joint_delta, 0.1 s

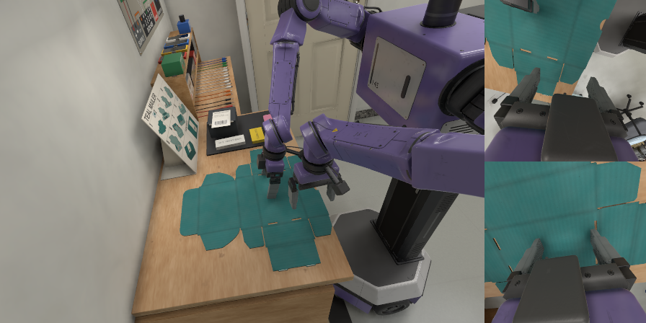R joints 122 -11 36 94 -49 -41 90, 483 19 18, 20 -1 -98, -3 -100 0, 94. L joints 122 50 50 130 -65 -77 7, 391 169 90, 5 0 -100, -100 -5 -5, 94. Torso joints 772. Base. Camera 552 579 642, 0 -74 -67, -98 13 -15

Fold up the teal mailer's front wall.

R490495501483505493497500 L499500500498501500498500 B500500500
